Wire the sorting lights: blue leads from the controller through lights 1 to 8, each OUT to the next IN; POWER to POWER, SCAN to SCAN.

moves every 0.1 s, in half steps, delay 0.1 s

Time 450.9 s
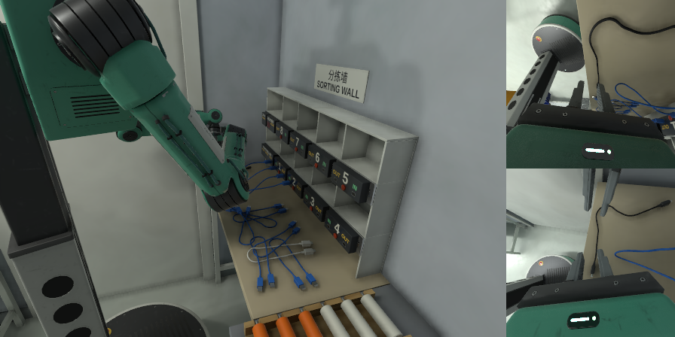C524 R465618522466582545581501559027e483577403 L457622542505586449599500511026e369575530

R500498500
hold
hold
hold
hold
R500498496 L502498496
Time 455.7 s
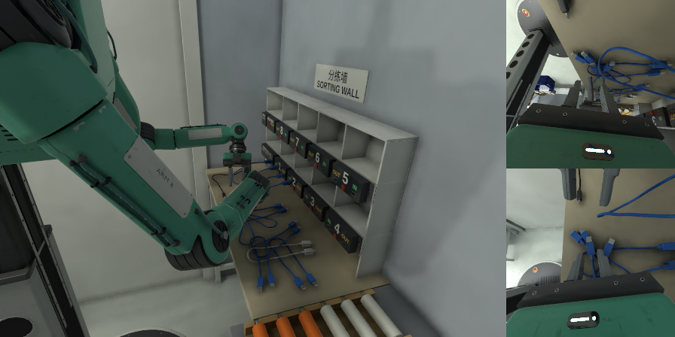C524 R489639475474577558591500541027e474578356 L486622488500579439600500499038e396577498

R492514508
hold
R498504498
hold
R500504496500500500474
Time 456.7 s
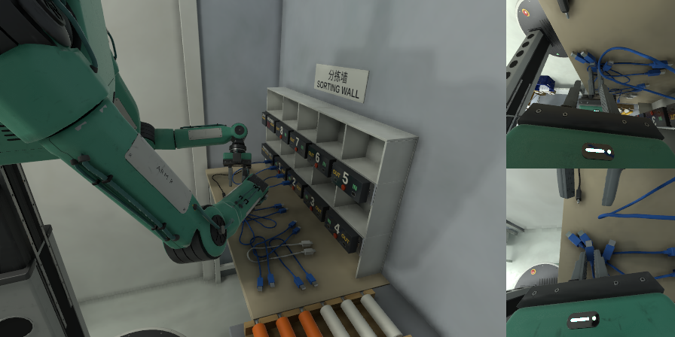C524 R488641477474577558591500541015e473578358 L486622488500579439600499499038e396577498

R502486494 L500498498496498500500
R502470490500502500500 L498496500494494500500
R504440492506504502500 L498494500492492500500
R502412494512508504500 L498494498492492500500
R504394496514510506500 L498496498492492500500
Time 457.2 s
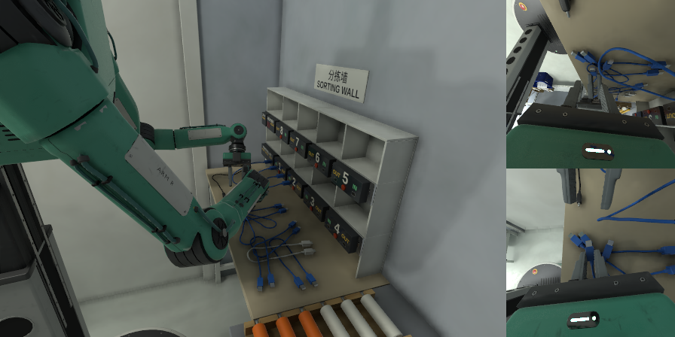C524 R489633476475576561592500539015e474579353 L486622489502576435600500503038e395578497

R504388498514512508500 L498494500492490500500
R506384498516512508500 L498494502490488498500
R504386498518512506500 L498494502488488498500
R504388498516512506500 L498492502488488498500
R504384500516514506500 L500492500488488498500
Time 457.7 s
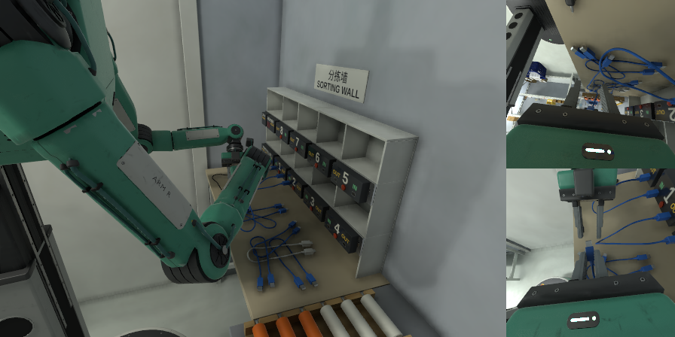C524 R490604475478565573596500529015e475580346 L486621489509570429599500513038e393579495

R504384500516514504500 L500494500486488498500
R504384498518514504500 L500494500486486498500
R506386498518512504500 L500492500488488496500
R506386498518512504500e498498514 L500494498490490496500
R504384498518512502500e496498520 L500496496492492498500
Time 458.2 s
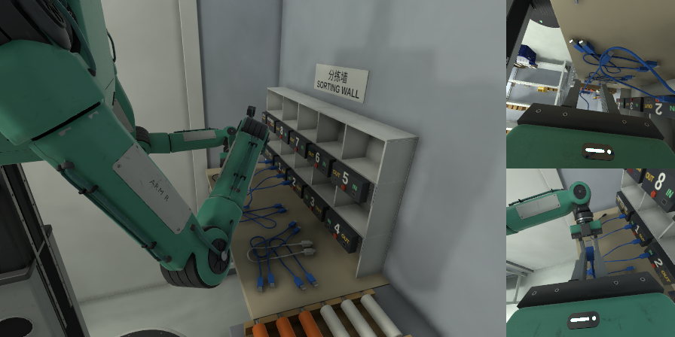C524 R492574475485553584599500517015e475580346 L486620490519561423597500524038e391580493

R504384498516512502500e501496524 L500496496494492498500
R504384498514512502500e509488530 L502496490
R504384498512510502500e517482536 L504500484498496498500
R502392498e525476541 L507502474498498500500
R500404498 L507504468
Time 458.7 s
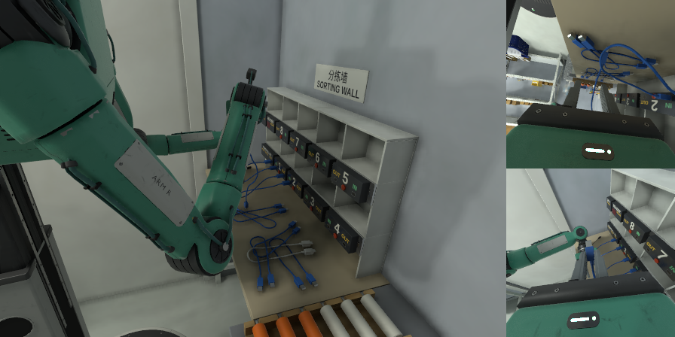C524 R493545475493542591600501507015e478577354 L487620488524557421596500529038e390582490

R498430498 L509504464
R498458496 L509504462
R498478496 L509502460
R498488496 L509502458
R498494498 L511502458
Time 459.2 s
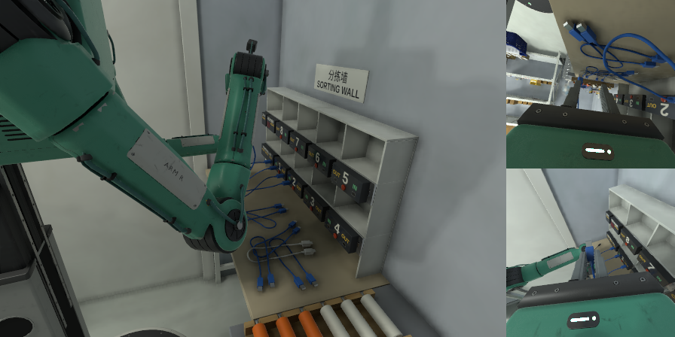C524 R493531475493542591600501507015e482573359 L489621479524557421596500529038e391584485

R498496498 L511502460
L511502460
L511502460
L509502464
L505500472
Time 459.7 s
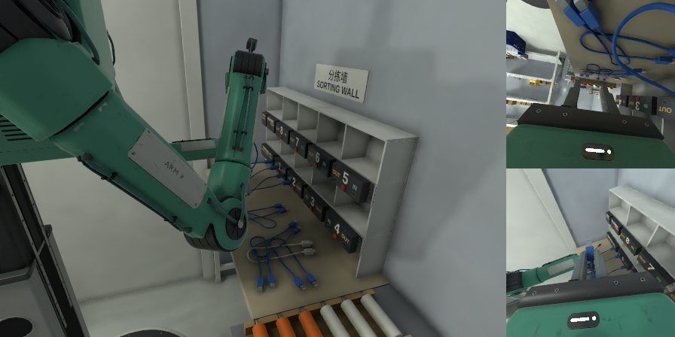C524 R493531475493542591600501507015e482573359 L493622469523557421596500529038e392586481

L504500482
hold
L500498496
hold
hold
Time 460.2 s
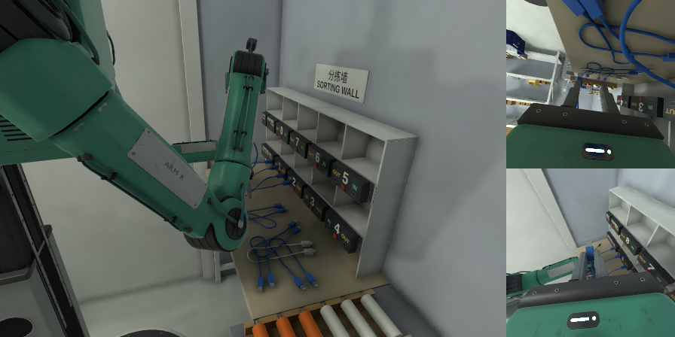C524 R493531475493542591600501507015e482573359 L493622466524557421596500529038e392586479

hold
hold
hold
R498498494
hold
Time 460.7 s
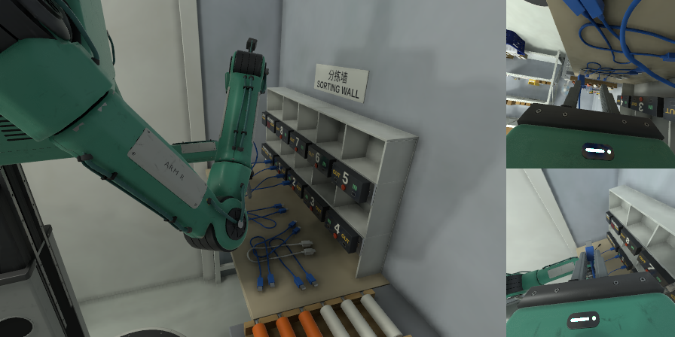C524 R493531475493542591600501507015e482573359 L493622466524557421596500529038e392586479

hold
hold
hold
hold
hold
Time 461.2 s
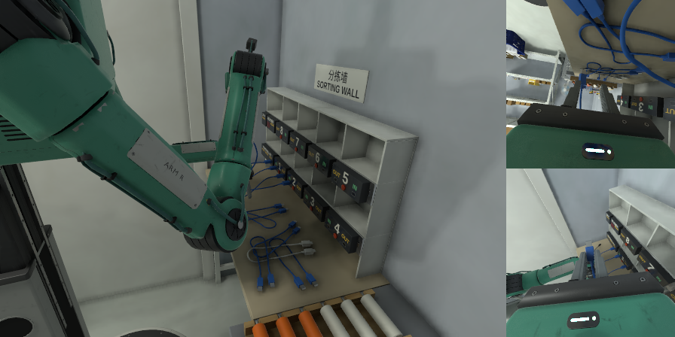C524 R493531475493542591600501507015e482573359 L493622466524557421596500529038e392586479

hold
hold
hold
hold
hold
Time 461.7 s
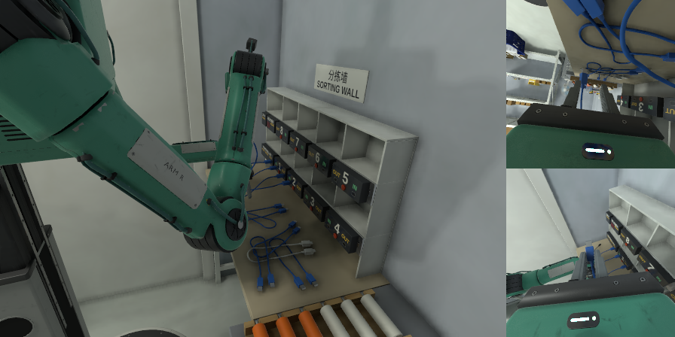C524 R493531475493542591600501507015e482573359 L493622466524557421596500529038e392586479

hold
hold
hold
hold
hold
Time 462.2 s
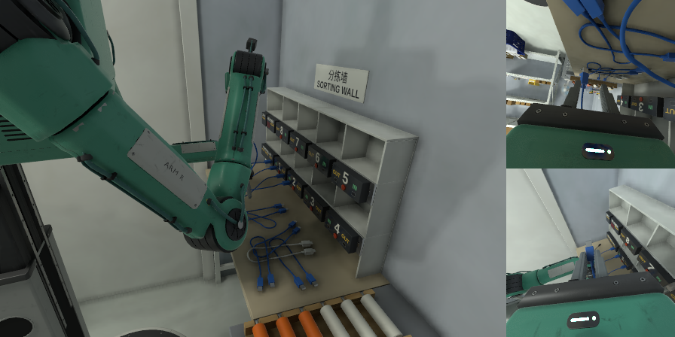C524 R493531475493542591600501507015e482573359 L493622466524557421596500529038e392586479

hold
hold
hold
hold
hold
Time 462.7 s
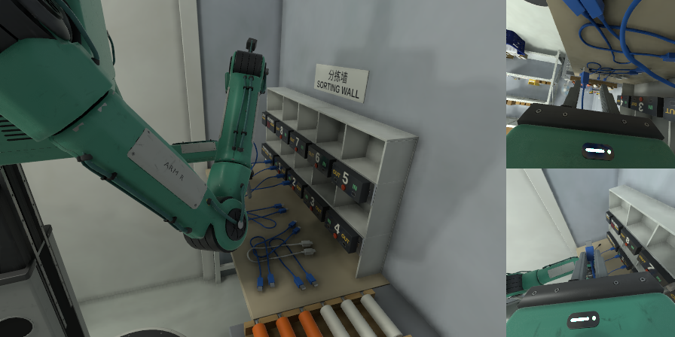C524 R493531475493542591600501507015e482573359 L493622466524557421596500529038e392586479

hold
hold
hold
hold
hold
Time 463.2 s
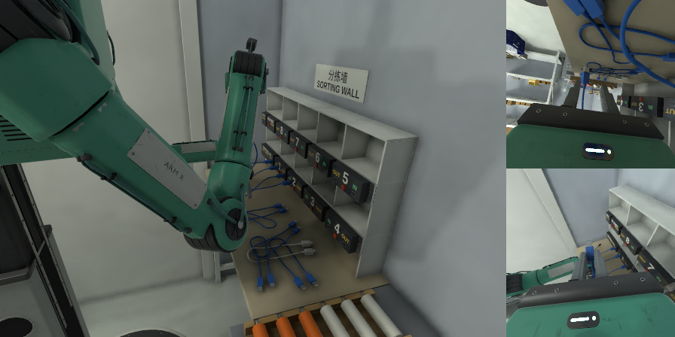C524 R493531475493542591600501507015e482573359 L493622466524557421596500529038e392586479

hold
L498500496500504500500
L498500494498508500500
L498502492496516500500
L498504488494524500500
L498506486492530502500
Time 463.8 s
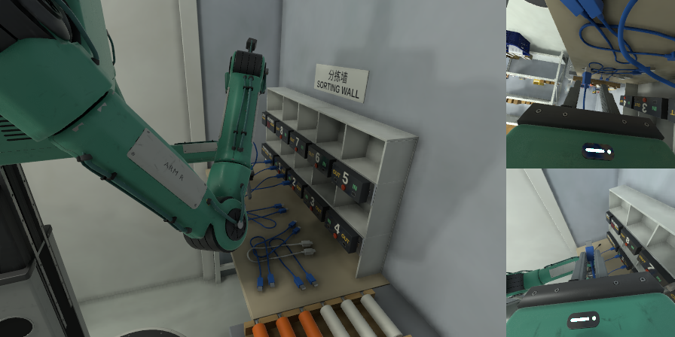C524 R493531475493542591600501507015e482573359 L493623465517555418598501521038e397585481

L498506486492532502500
L498506486492530502500
L496504486492528502500e548482519
L496506480496520502500e532484521
L497508476498510500500e516492510
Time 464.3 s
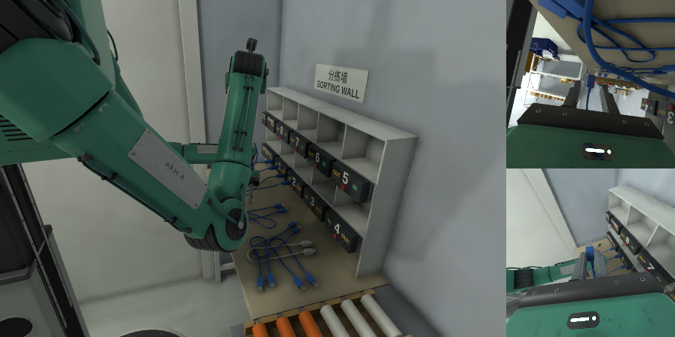C524 R493531475493542591600501507015e482573359 L493625461493549413600503494038e408581486

L495510470
L497506472
L498504482
hold
R500498498
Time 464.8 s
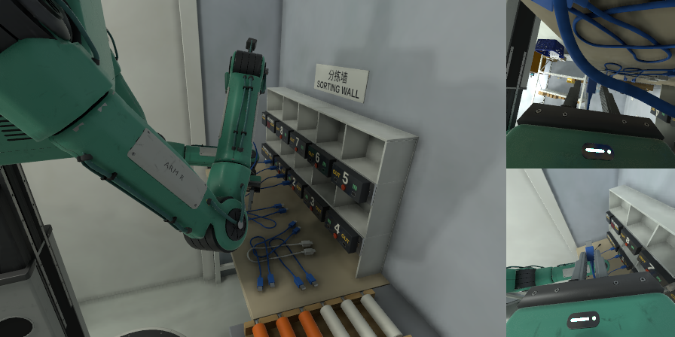C524 R493531474493541591600501507015e482573359 L492628456491548413600503491038e408582484

L498498498500500500462
hold
hold
hold
hold
